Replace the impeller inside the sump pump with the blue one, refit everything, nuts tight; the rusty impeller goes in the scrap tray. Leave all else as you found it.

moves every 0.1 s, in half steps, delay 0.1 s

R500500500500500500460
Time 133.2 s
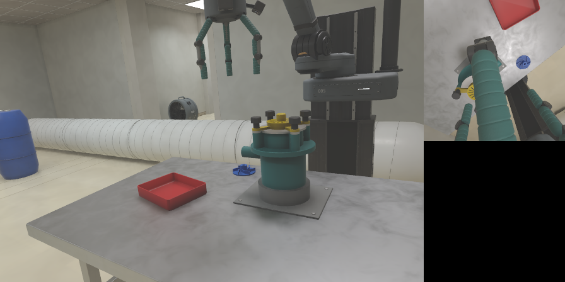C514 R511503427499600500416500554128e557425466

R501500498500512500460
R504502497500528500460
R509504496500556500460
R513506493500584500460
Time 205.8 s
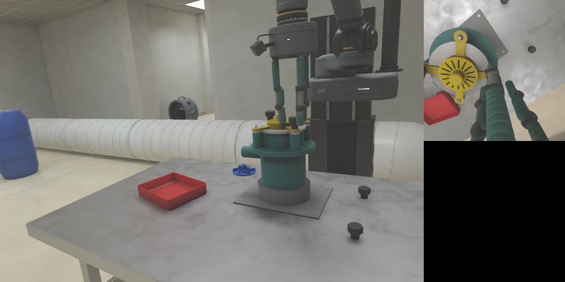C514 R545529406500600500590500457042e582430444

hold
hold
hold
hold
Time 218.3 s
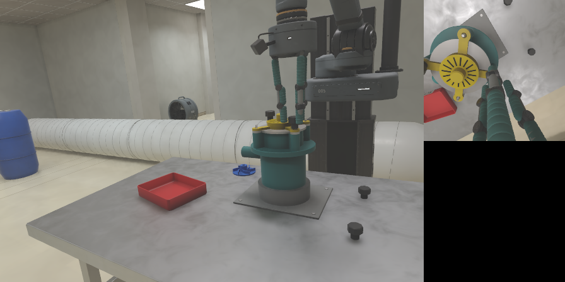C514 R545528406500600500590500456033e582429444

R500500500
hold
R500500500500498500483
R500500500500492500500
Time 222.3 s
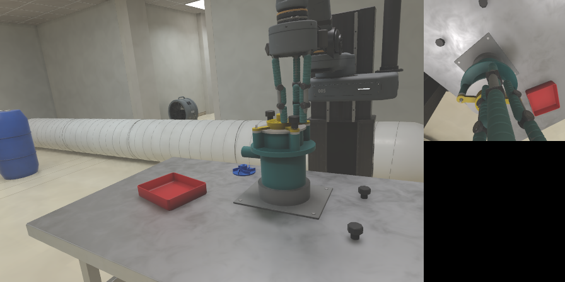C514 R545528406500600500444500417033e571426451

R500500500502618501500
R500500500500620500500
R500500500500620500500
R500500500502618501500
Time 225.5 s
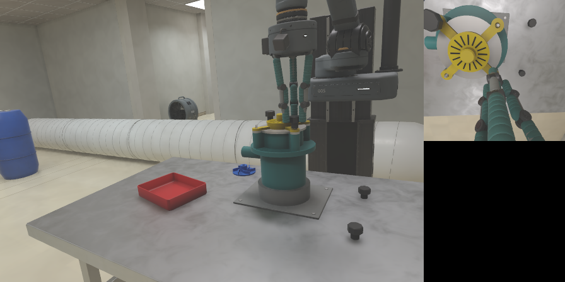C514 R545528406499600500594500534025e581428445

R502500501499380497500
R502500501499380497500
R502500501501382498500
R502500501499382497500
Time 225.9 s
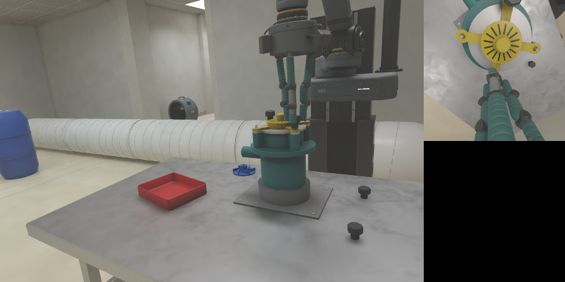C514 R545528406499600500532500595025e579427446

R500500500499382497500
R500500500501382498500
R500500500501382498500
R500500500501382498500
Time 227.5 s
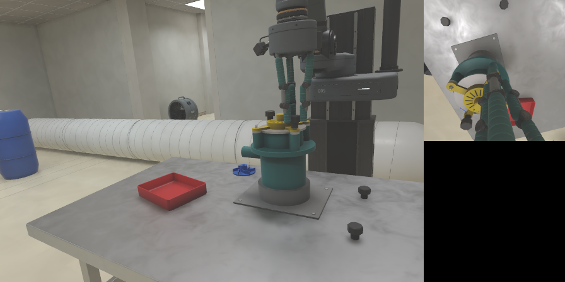C514 R545528406500600500498500400025e569426452

hold
R501502498500508500510
R501502498500522500508
R501502498500560500500
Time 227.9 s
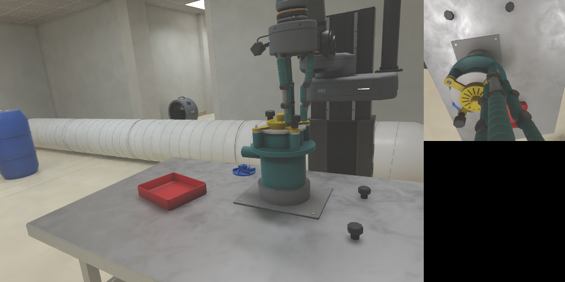C514 R545528406500600500503500400026e569426452

R500500500500598500500e513496491
R499498502500614500500
R500500500500618500500
R500500500502618501500
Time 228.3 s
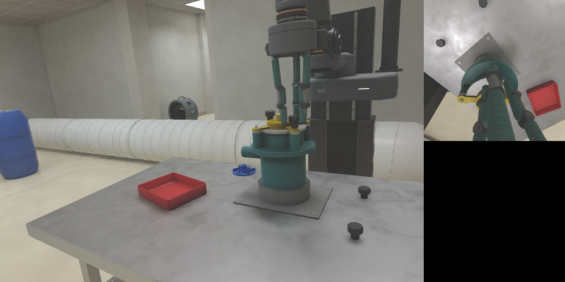C514 R545528406500600500443500418033e571426451

R500500500502618501500
R500500500502618501500
R500500500500620500500
R500500500499618502500
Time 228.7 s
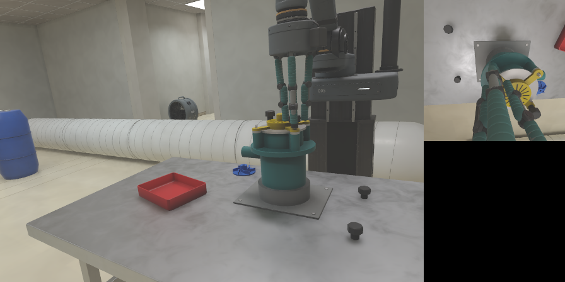C514 R545528406500600500400500493033e573426449

R500500500501618503500
R502500501502618501500
R501500498500618500500
R498500499500618500500
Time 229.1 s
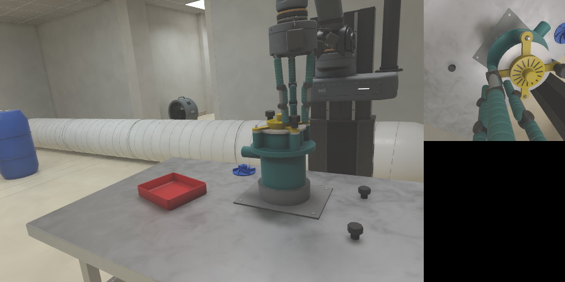C514 R545528406500600500432500574033e576426448

R500500500502618501500
R500500500502620501500
R500500500501618503500
R500500500499618502500
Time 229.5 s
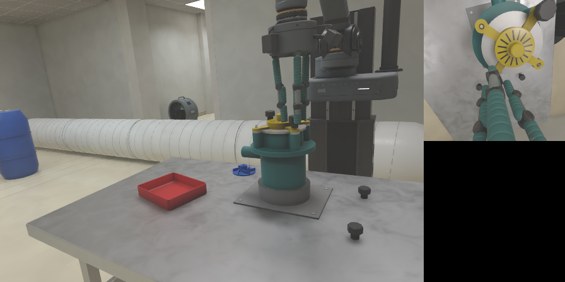C514 R545528406500600500516500599033e578427446

R500500500500618500500
R500500500502618501500
R500500500502618501500
R502500501502618501500
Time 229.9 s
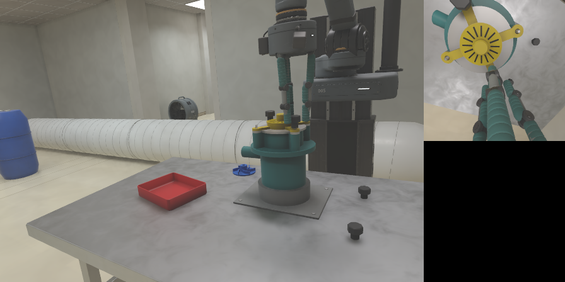C514 R545528406500600500587500549033e580428445

R500500500500616500500
R500500500500600500500
R500500500502578501500
R500500500502544501500
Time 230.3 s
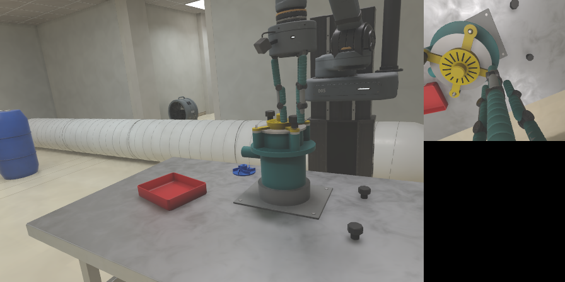C514 R545528406501600500595499468033e582429445

hold
hold
R500500500500492500483
R500500500500480500500
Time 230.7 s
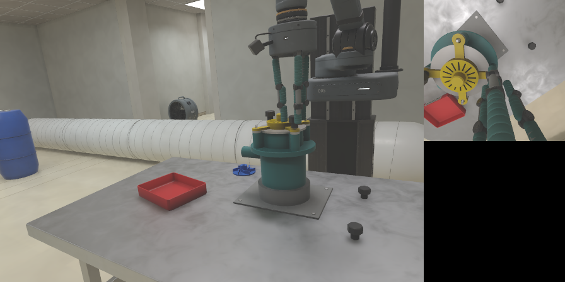C514 R545528406500600500586500450033e582429444

R500500500500442500500
R500500500500402500500
R500500500498384499500
R500500500498382499500
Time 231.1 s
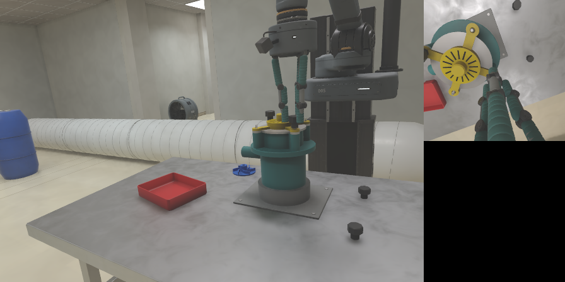C514 R545528406500600500599500490026e581428444

R500500500500382500500
R500500500500380500500
R500500500498382499500
R500500500498382499500
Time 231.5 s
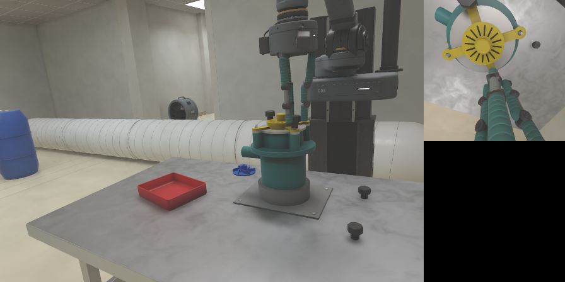C514 R545528406500600500570500571025e580427446

R500500500498382499500
R500500500499380497500
R500500500501380498500
R501500498501382498500
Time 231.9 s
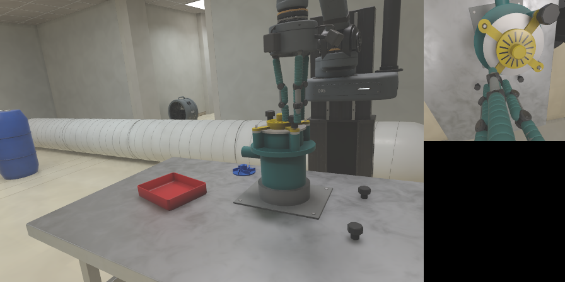C514 R545528406499600500487500599025e577426447

R501500498499384497500
R501500498499382497500
R501500498501382498500
R501500498501382498500
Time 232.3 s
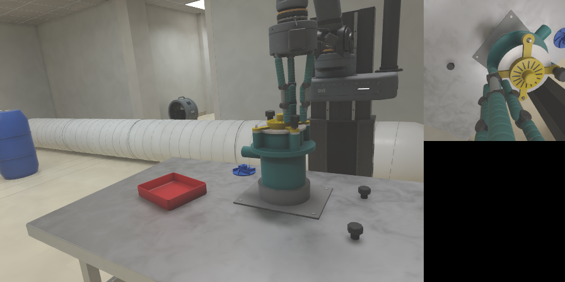C514 R545528406499600500415500552025e575425448

R501500498501380498500
R501498498501380498500
R501498498501382498500
R501498498501382498500
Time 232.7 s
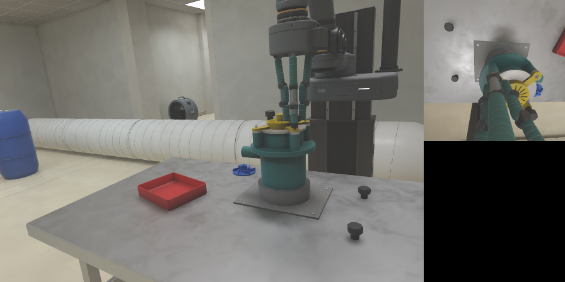C514 R545528406499600500406499465025e573425450

R500498500501382498500
R500498500500386500500
R500498500498402499500
R500498500498422499500
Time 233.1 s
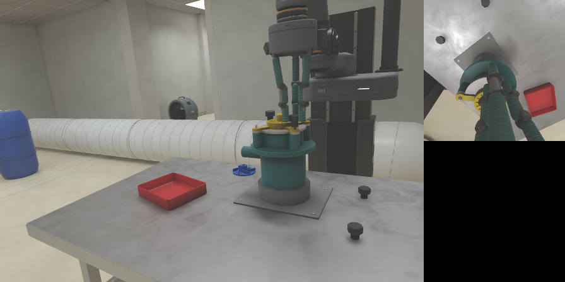C514 R545528406500600500467500406025e570426451

R500498500500456500500
hold
R500500500500498500500
hold
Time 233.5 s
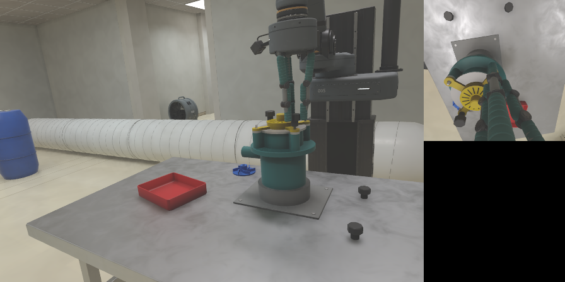C514 R545527406500600500504500400025e569426452

hold
R500488500500514500500
R504476497500532500500
R518470487500556500500
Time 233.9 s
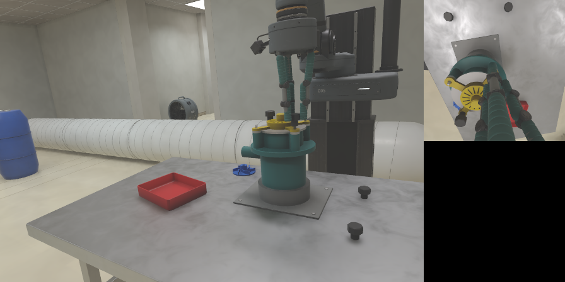C514 R545526406500600500500500400025e570425453

R534474472502576501500e535498479
R554506453502586501500
R567542442502590501500
R565570445500590500500
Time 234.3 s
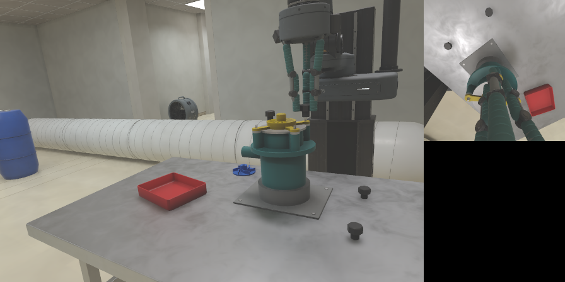C514 R552523400500600500449500414025e576425449

R558586451498590499500
R549596460497590501500
R542602465499592502500
R534606472499592502500
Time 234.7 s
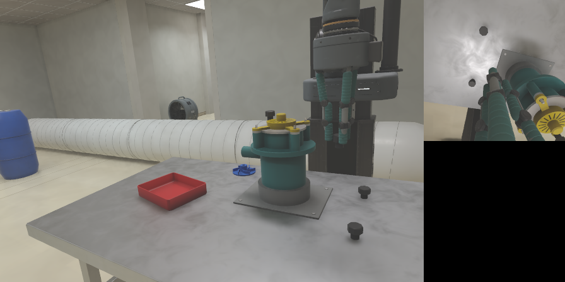C514 R565541389500600501407500464025e582433434

R525610477497592501500
R517608484497590501500
R509602491497590501500
R503582495499588502500
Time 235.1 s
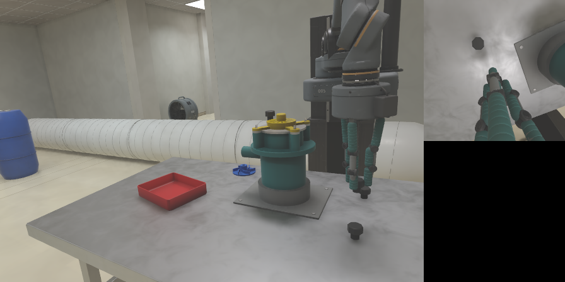C514 R572564384500600501405500532025e584446420

R501556498499582502500
R500536500497560501500
R499522502497538501500
R499510502499518502500
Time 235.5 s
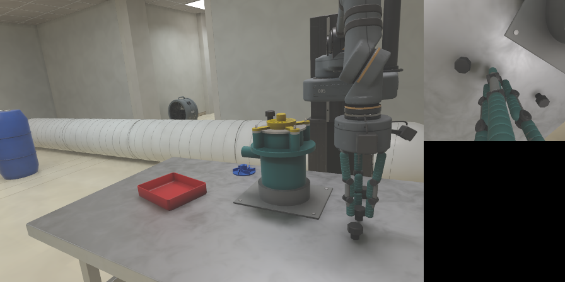C514 R573578383500600500438500579025e584456415

hold
hold
R498502499501498498517
hold
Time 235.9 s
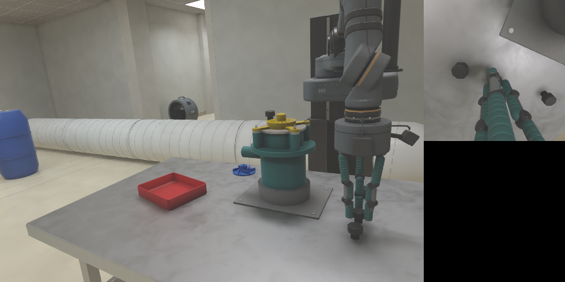C514 R572579384500600500445500584025e584456414

R500502500500498500500
R500500500
hold
hold
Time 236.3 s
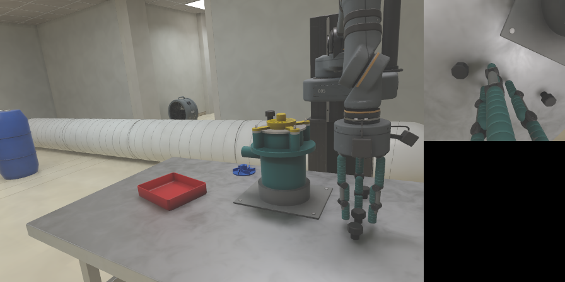C514 R572580384500600500444500583042e584457414

R500494500500508500500
R500488500500518500500
R500478500500530500500
R500466500500540500500
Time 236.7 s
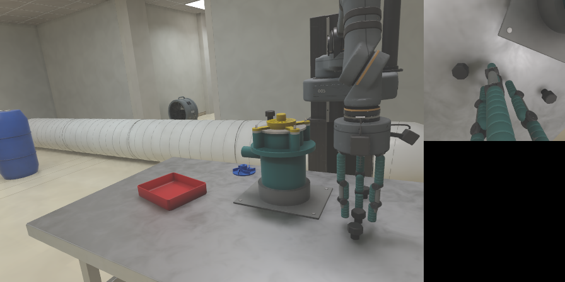C514 R572578384500600500450500586042e584456415

R499440502500550500500
R497414505502558501500
R494396513502562501500
R490390520500562500500
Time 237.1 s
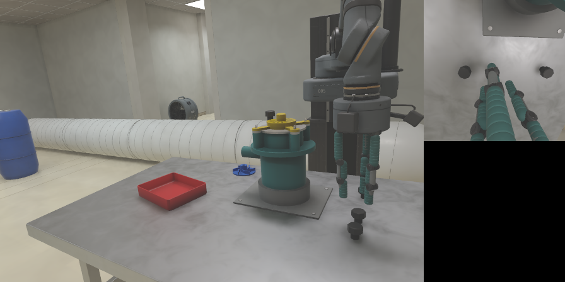C514 R572566384500600500484500599042e586447420

R484390528501562498500
R479392534503562499500
R472396542503562499500
R471400550503562499500
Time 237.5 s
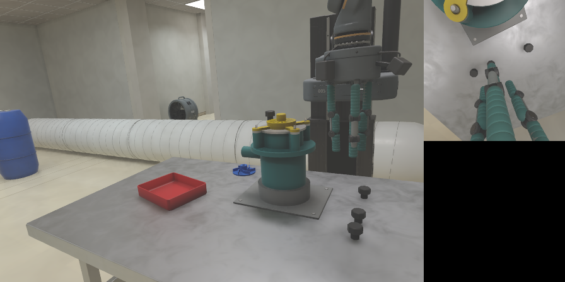C514 R568541390500600499531501595042e589432433

R464406558503564499500
R459416564503562499500
R455424573503562499500
R451434581503562499500
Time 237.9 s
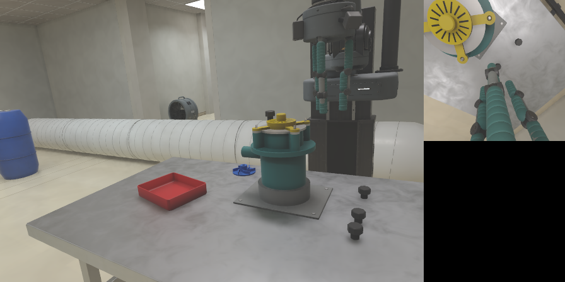C514 R561521402500600499571501570042e590423448

R445446589503564499500
R443462592503562499500
R443484592503562499500
R447506590504562500500
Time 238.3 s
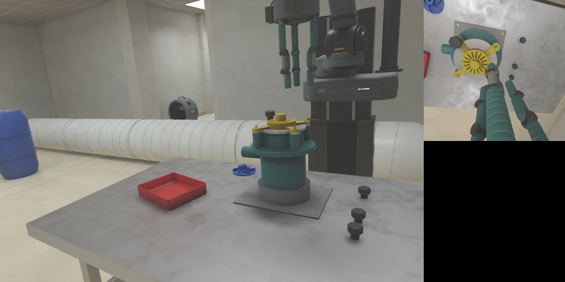C514 R550508420500600499596500530042e590419461

R455532573504562500500
R465554556502562501500
R478568536502562501500
R488572521502560501500
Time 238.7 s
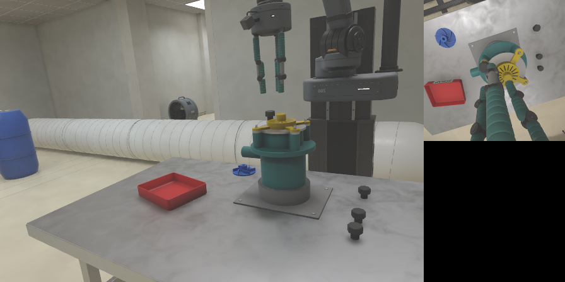C514 R539514436500600499598500482042e586419465

R496558509502550501500
R499538502502542501500
R500522500501528503500
R500514500499516502500
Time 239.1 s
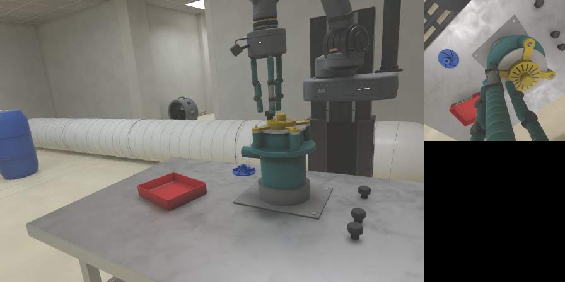C514 R538527439501600500584500446042e581421462

R500508500500508500500
hold
hold
hold
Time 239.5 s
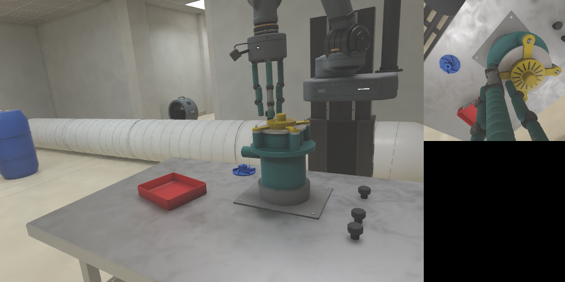C514 R538529439500600500579500439042e580422462

R500500500500498500474
R500500500
hold
hold
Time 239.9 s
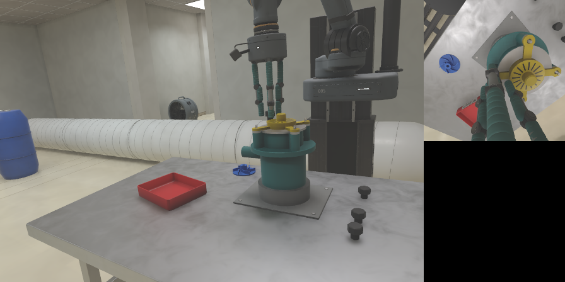C514 R538529439500600500580500440036e580422462

hold
hold
hold
hold
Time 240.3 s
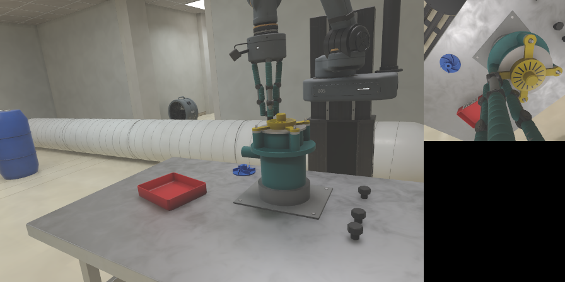C514 R537529440500600500580500440026e580422462

hold
hold
R502498496500492500500
R502498496498452499500
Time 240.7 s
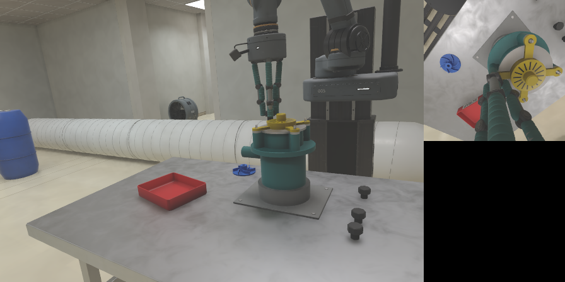C514 R537529440500600500580500440025e580422462

R503498495498406499500
R503498495498384499500
R502498496498380499500
R502498496498380499500
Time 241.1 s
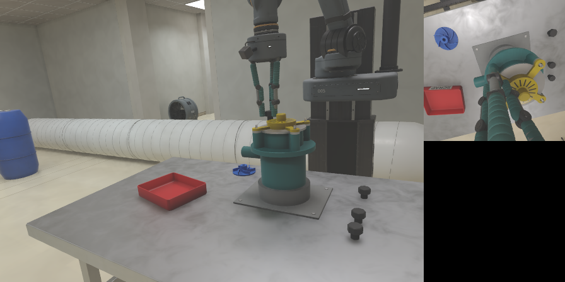C514 R537529439499600501600500505025e580421462

R502500496498380499500
R502500496499378497500
R502500496499380497500
R502500496499380497500
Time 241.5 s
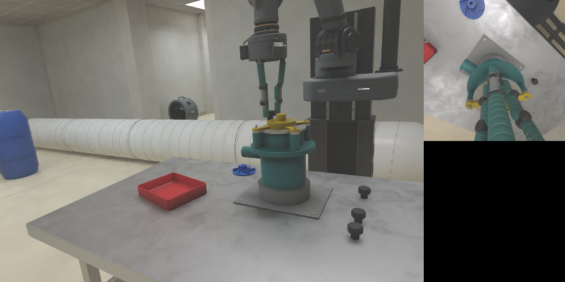C514 R537529439499600500558500581025e578420464

R502500496499380497500
R502500496499382497500
R502500496499380497500
R501500498499380497500e491498504
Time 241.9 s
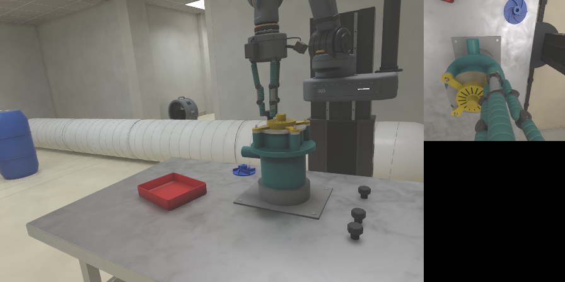C514 R538529439499600500473500596025e577419466

R501500498501380498500
R501500498501380498500
R501500498501382498500
R501500498501380498500
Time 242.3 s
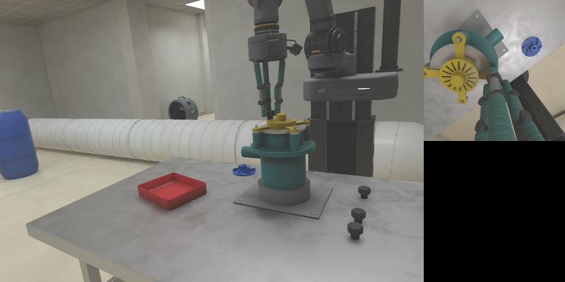C514 R538529439499600500408499539025e575419468

R499500497501380498500
R499500497501382498500
R499500497501382498500
R499500497501382498500
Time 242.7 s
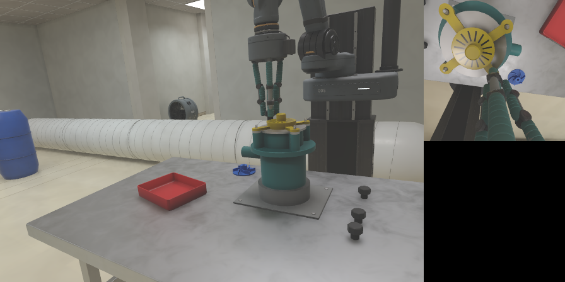C514 R538529439499600500412499452025e572418470

R499500497501382498500
R499500497500392500500
R500500496500408500500
R500500496501444498500
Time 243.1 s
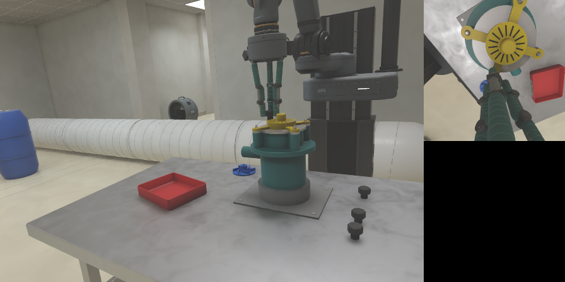C514 R538529439500600500477500403025e570418473

R500500496500480500500
R500500496500496500500
hold
hold
R501500498500500500500
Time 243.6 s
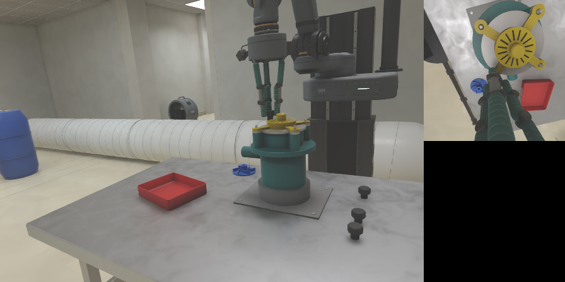C514 R538529439500600500494500400025e569419474

hold
hold
hold
R500500500500500500500
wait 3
R501500498500502500510
R501500498500508500508
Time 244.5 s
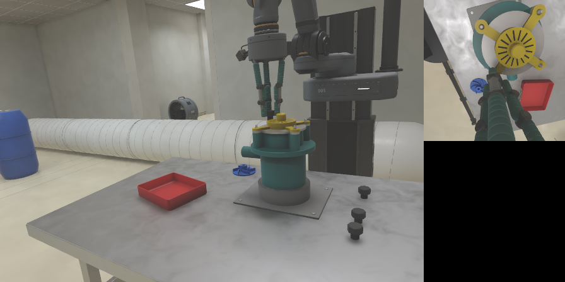C514 R538529439500600500495500400026e569418474

R499500497500522500500
R498500499500560500500
R500500500500598500500
R502500501500614500500
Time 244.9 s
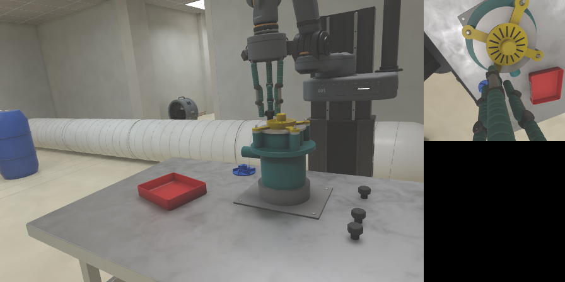C514 R538529439500600500463500407033e569419473

R501500498500618500500
R500500500502618501500
R500500500502618501500
R500500500500620500500
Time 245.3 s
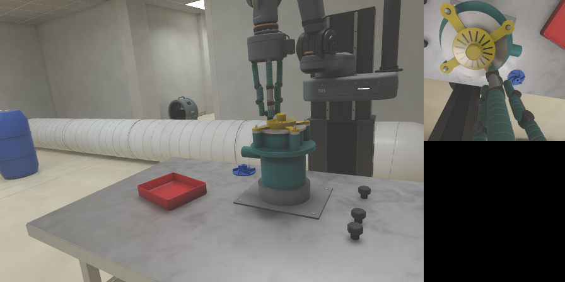C514 R538529439500600500404500471033e571419471

R500500500500618500500
R500500500502618501500
R501500498502618501500
R501500498502618501500
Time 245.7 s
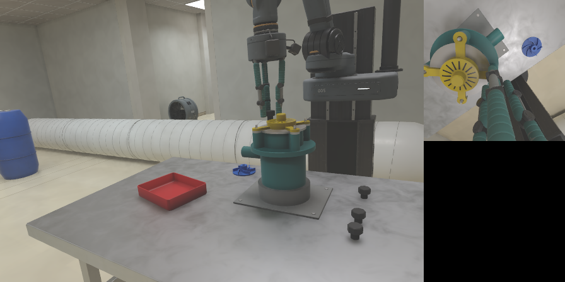C514 R538529439500600500425500566033e574419468

R500500500500618500500
R499500502500618500500
R500500500502618501500
R501500498502618501500
